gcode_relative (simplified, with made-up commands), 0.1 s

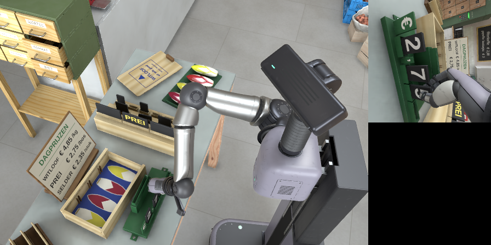R 449 -4 916, 1 -46 -89, 100 1 1, 5, tips 14 29 104, 18 48 106, 2 45 104, -10 43 102. Base. Camera 294 584 2123, 6 -60 -80, -99 -11 0

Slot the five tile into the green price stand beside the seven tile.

G91 G1 X-0.5 Y0.7 Z6.3 A0.0 B0.0 C0.0 S27.0
M100 (thumb) -1.1 -8.6 -0.1
M100 (index) -0.1 6.7 -1.1
M100 (middle) 1.0 8.1 0.0
M100 (ring) -0.1 8.4 1.0
